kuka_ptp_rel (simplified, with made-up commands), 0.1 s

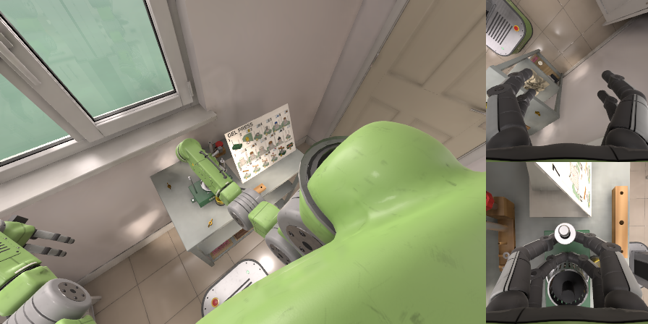R joints -7 4 43 53 108 128 -43, 544 -250 132, 0 -44 -90, -100 1 0, 14, tips 18 -16 146, 18 14 146, -18 7 143, -18 -6 143. L joints 20 15 55 45 115 154 -39, 558 375 258, 0 0 -100, 69 73 0, 107, tips 18 62 147, 18 -61 147, -18 -62 147, -18 62 146. Torso joints 773. Base. Camera 93 -44 851, 47 -36 -81, -61 -79 0

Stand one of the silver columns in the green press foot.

R: PTP_REL {A1 -0.04, A2 0.08, A3 -0.47, A4 -0.03, A5 0.39, A6 -0.58, A7 0.58}
R: GRIP(0.0)
L: GRIP(108.0)
